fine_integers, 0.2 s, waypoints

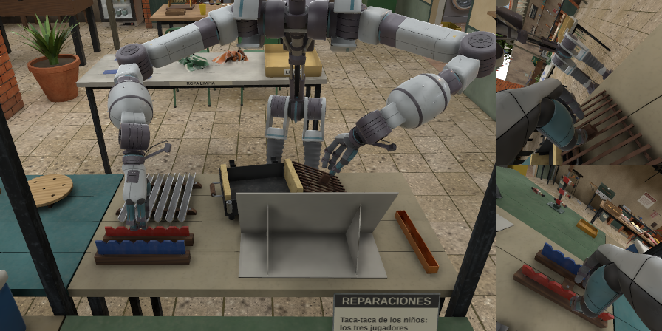R 848 -376 97, 1 0 -100, 98 17 1, 30, tips 22 33 153, 30 84 154, 6 83 154. L 487 179 115, 13 -42 -90, 95 30 0, 23, tips 21 -36 153, 30 -80 154, 6 -80 155. Base. Camera 1774 147 892, -84 -17 -52, -19 98 -2
84815,-37595,9734,20175,24027,71,3014,2179,3299,15310,2989,8366,15441,551,8340,15420,48705,17897,11500,16231,22191,-3773,2305,2073,-3641,15295,2998,-7981,15437,602,-7990,15481,0,0,0

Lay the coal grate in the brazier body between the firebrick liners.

84830,-37607,9719,20127,24018,56,3003,2170,3311,15309,2994,8434,15437,550,8333,15423,49216,17037,9127,16236,22200,-3765,2284,2048,-3639,15301,2995,-7990,15435,510,-8071,15487,6,11,2
